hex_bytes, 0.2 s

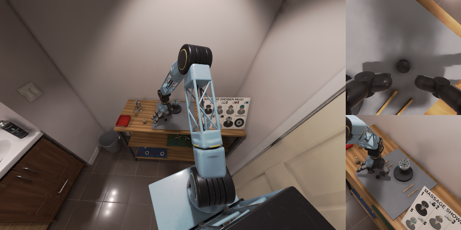R -69 835 751, 0 100 -1, -87 0 -49, 32, tips 0 -28 158, 30 124 157, 0 27 160, -30 122 159. Camera 908, 0 73 68, 100 0 0

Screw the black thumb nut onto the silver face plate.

80580488D8038097F6CA3800800800800800800800800800800800800
